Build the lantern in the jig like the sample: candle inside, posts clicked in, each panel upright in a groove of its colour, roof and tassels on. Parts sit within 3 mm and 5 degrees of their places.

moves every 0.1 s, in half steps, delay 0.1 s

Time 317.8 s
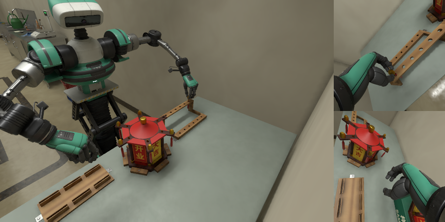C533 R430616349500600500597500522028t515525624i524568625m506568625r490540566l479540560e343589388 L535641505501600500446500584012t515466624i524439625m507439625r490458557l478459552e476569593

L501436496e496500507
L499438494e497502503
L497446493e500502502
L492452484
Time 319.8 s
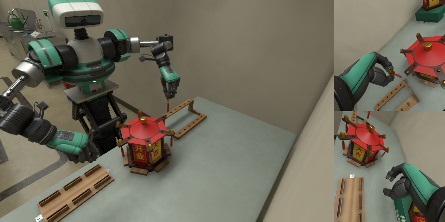C533 R430616349500600500597500522028t515525624i524568625m506568625r490540566l479540560e343589388 L500606439498600492446506584012t515466624i524438625m507439625r490458556l478458551e499569548

L494496488498500501500t500493498m499505498r500499500
hold
hold
hold
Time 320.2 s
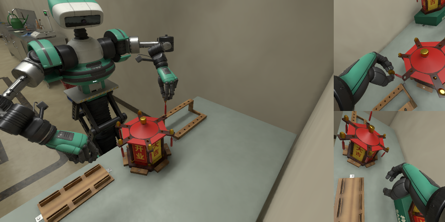C533 R430616349500600500597500522028t515525624i524568625m506568625r490540566l479540560e343589388 L498605435498600491446506584012t515466624i524439625m506439625r490457556l478458551e499569544

L493506496
L485510492e501496496
L485514494
L493512496
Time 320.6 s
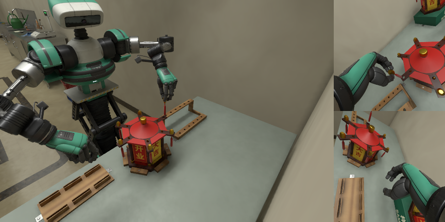C533 R430616349500600500597500522028t515525624i524568625m506568625r490540566l479540560e343589388 L496606434498600491446506584012t515466624i524439625m506439625r490457556l478458551e499569543

L498512500
L500508500
L500510500
L500512500
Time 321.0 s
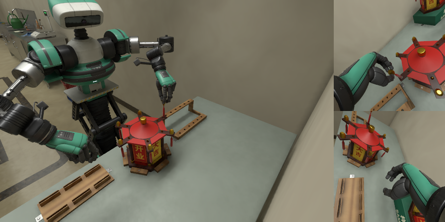C533 R430616349500600500597500522028t515525624i524568625m506568625r490540566l479540560e343589388 L496608434498600491446506584012t515466624i524439625m506439625r490457556l478458551e499569543

hold
hold
hold
L498510500
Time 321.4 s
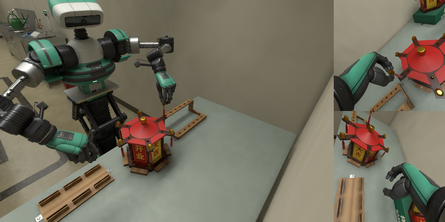C533 R430616349500600500597500522028t515525624i524568625m506568625r490540566l479540560e343589388 L496610433498600491446506584012t515466624i524439625m506439625r490457556l478458551e499570543

L498522500502500499500
L499538498
L499546496502500499500t499494498m500504498
L499554496502500499500
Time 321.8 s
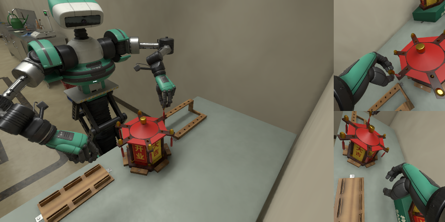C533 R429616349500600500597500522028t515525624i524568625m506568625r490540566l479540560e343589388 L495616433499600492446506584012t515466624i524439625m506439625r490457556l478458551e499571542

L499552498504500499500
L500544500t500492498i500503499
L498534501
L498524501
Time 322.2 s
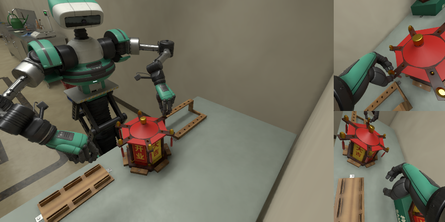C533 R430616349500600500597500522028t515525624i524568625m506568625r490540566l479540560e343589388 L495626433499600495446504584012t513466624i524439625m506439624r490457556l478458551e499575541

L500514500
L502506500
hold
hold
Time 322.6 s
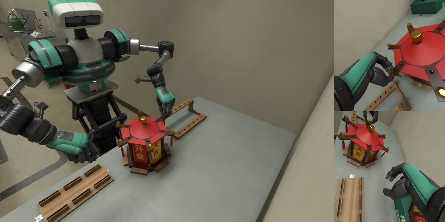C533 R429616349500600500597500522028t515525624i524568625m506568625r490540566l479540560e343589388 L495629433499600494446504584012t513466624i524439625m506439625r490457556l478458551e499577541

hold
Lt501496499i500502500m500503499
Lt500501500i500501500m500501500
Li500499500m500499500
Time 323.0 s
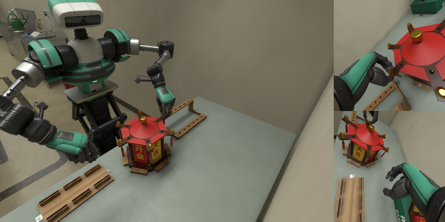C533 R429616349500600500597500522028t515525624i524568625m506568625r490540566l479540560e343589388 L495629433499600494446504584012t514466624i524439625m506439625r490457556l478458551e499577541

Lt500502500i500498500m500498500
Lt500502500i500497500m500497500
Lt500503500i500497500m500497500
Lt500509500i500491500m500491500r500501504l500502503
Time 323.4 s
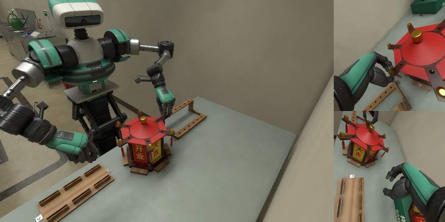C533 R430616349500600500597500522028t515525624i524568625m506568625r490540566l479540560e343589388 L495629433499600494446504584017t514469624i524437625m506436625r490457556l478458551e499577541

Lt501511500i500490500m500490500l500501503
Lr500502507l501502506
Lt501505500l500500504
Lr500499503l500500503
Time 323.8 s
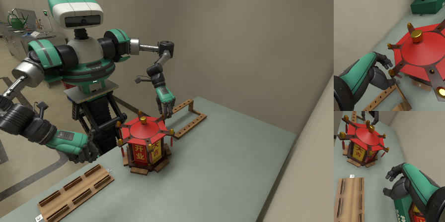C533 R430616349500600500597500522028t515525624i524568625m506568625r490540566l479540560e343589388 L495629433499600494446504584037t514479624i524427625m506426625r490459561l478460555e499577541

Li499499500r500500502l500500502
L498488500r500500502e501486496
L498470500
L501458502500502500500l501500501
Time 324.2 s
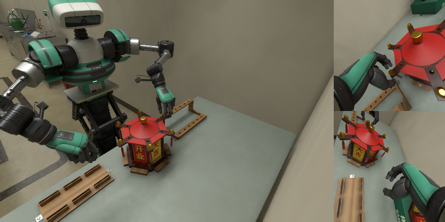C533 R430616349500600500597500522028t515525624i524568625m506568625r490540566l479540560e343589388 L495627433499600495446504584039t515480624i523426625m506426625r490459565l478460558e499576541

L508456508500508500500r500501501
L521462517500514498500
L536468529502520499500l500501501
L549474538502528499500
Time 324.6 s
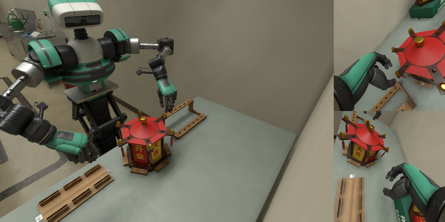C533 R429616349500600500597500522028t515525624i524568625m506568625r490540566l479540560e343589388 L498619435499600495452504588039t515480624i523425625m506426625r490460566l479460559e499573543

L555480544502532499500
L557488544502536499500
L557494544502536499500
L555496544502536499500
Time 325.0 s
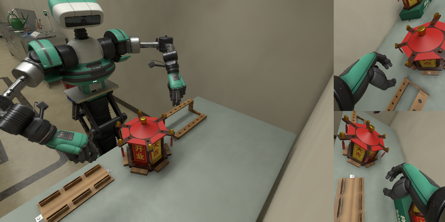C533 R430616350500600500597500522028t515525624i524568625m506568625r490540566l479540560e343589388 L509615444499600497474503597039t515480624i523425625m506426625r490460566l478461560e498571553

L557496546502536499500
L559500547502536499500
L560502549502536499500
L555502544502530499500e500498502
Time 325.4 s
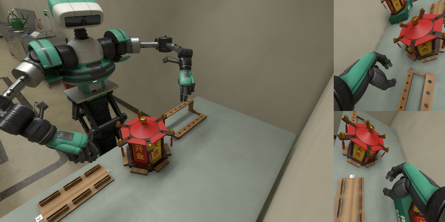C533 R429616349500600500597500522028t515525624i524568625m506568625r490540566l479540560e343589388 L522615454500600499499501600039t515480624i523425625m506426625r490460566l478461560e497572557

L545502537502522499500
L529500523500514498500
hold
L501500502
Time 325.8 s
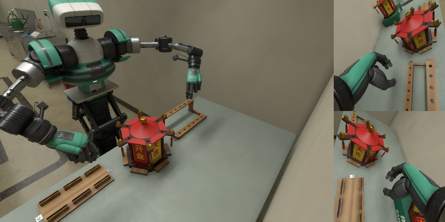C533 R430616349500600500597500522028t515525624i524568625m506568625r490540566l479540560e343589388 L530615460500600499514501599039t515480624i523425625m506426625r490460566l478461560e497572558

L500500500
hold
hold
hold
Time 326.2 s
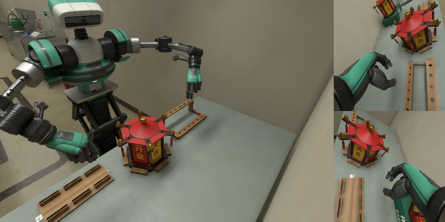C533 R429616349500600500597500522028t515525624i524568625m506568625r490540566l479540560e343589388 L530616460501600499514501599039t515480624i523425625m506426625r490460566l478461560e497573558

hold
hold
hold
hold
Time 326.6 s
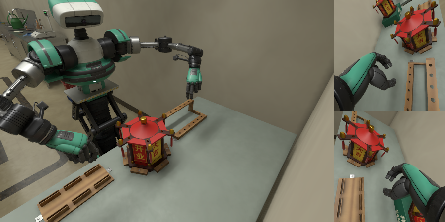C533 R430616349500600500597500522028t515525624i524568625m506568625r490540566l479540560e343589388 L530616460501600499514501599039t515480624i523425625m506426625r490460566l478461560e497573558

done
